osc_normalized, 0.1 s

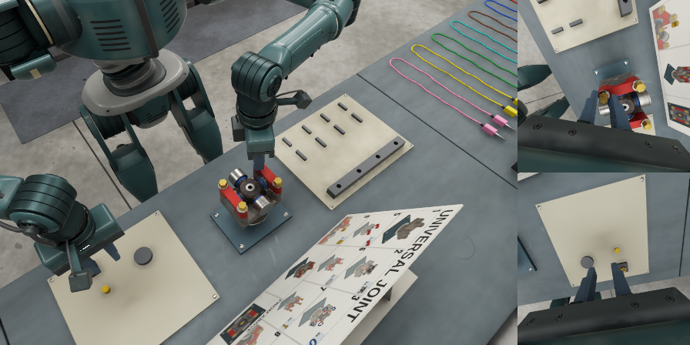R 429 -291 117, 1 0 -100, 0 -100 0, 27. L 445 46 154, 1 1 -100, 85 -52 0, 22. Base. Camera 761 -211 716, -43 35 -83, 62 78 1

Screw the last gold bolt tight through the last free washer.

[0.000, 0.000, 0.000, 0.000, 0.000, 0.000, 0.50, 0.000, 0.000, 0.000, 0.000, 0.001, 0.037, 0.60, 0.000, 0.000, 0.000]
